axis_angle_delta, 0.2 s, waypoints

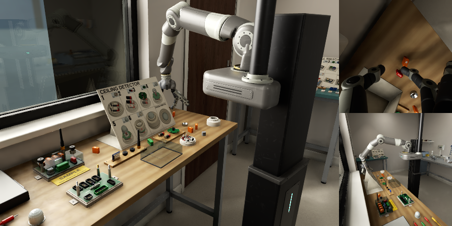R 701 -145 68, -5 -5 -100, -64 -77 7, 41, tips 0 -40 176, 30 125 157, 0 24 178, -30 123 159. Base. Camera -462 858 550, 71 -62 -32, -66 -75 1

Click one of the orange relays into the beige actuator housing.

position: 0.0 0.0 -0.4; rotation: 0.14 -0.88 -0.44 0.5; gripper: 2.3; thumb: 0.0 1.0 -0.1; index: 0.0 0.0 0.0; middle: 0.0 -0.8 -0.2; ring: 0.0 0.1 -0.1
base: 0.0 0.0 0.0
